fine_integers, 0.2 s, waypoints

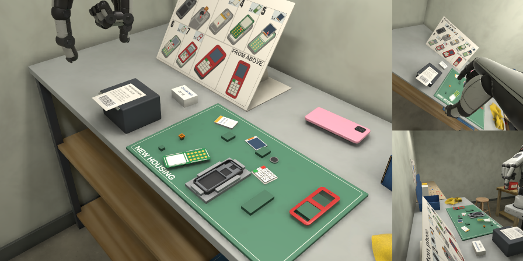R 518 178 292, 0 0 -100, 100 -9 0, 64, tips 22 6 177, 21 122 178, 9 62 106, -14 57 94, -30 55 85. Camera 104 -418 602, 61 53 -60, 65 -76 -1
51753,17830,29194,-23161,-21224,15,6419,2164,642,17652,2144,12202,17816,852,6180,10560,-1421,5659,9429,-3031,5546,8490

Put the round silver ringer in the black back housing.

53603,15354,27643,-23760,-20655,-68,4860,2164,1842,17652,2144,11002,17316,856,6218,10505,-1427,5668,9429,-2992,5547,8466
